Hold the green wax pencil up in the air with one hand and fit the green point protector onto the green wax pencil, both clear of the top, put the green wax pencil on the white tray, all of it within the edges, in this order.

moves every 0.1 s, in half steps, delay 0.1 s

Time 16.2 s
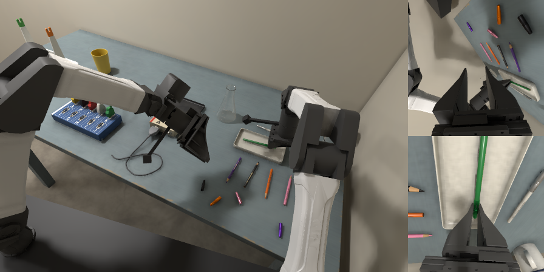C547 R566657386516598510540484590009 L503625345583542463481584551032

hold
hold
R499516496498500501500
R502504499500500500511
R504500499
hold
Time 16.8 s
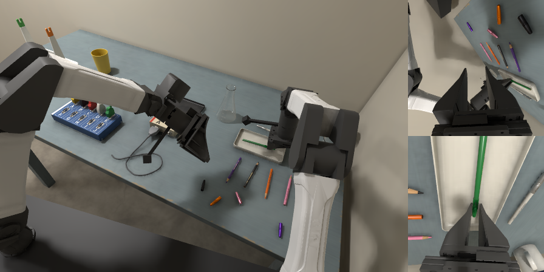C547 R566656387517598511540483590020 L503625345583542463481584551032

R500502494
R498496494
R492466494
R488432493
R485398491498500499500
R486370495
R483356492
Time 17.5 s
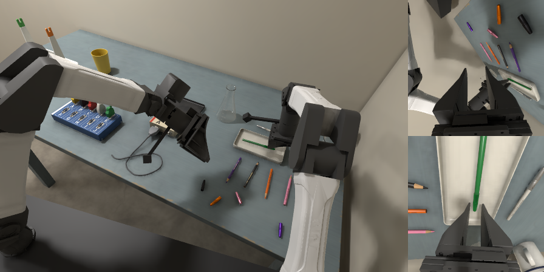C547 R565650386516598509540485591020 L503625345583541463481584551032

R482350488
R487366489505502497500
R492390492505502497500
R495426489503502497500
hold
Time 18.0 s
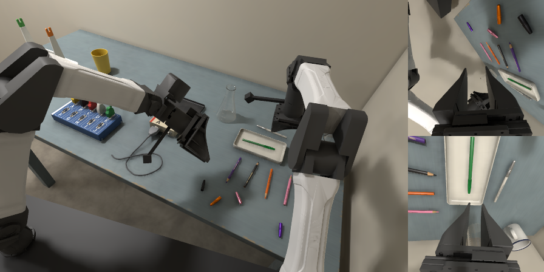C547 R564631387517598513540481590020 L503625345583541463481584551032

hold
hold
hold
hold
R500472500
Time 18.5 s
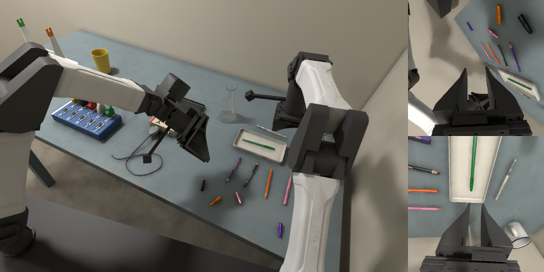C547 R563631386517598511540483590020 L503625345583541463481584551032

hold
hold
hold
hold
hold
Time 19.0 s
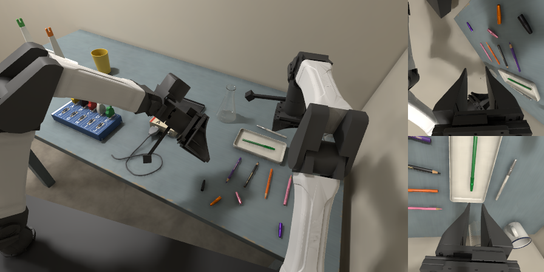C547 R563631386517598511540483590020 L503625345583541463481584551032

done
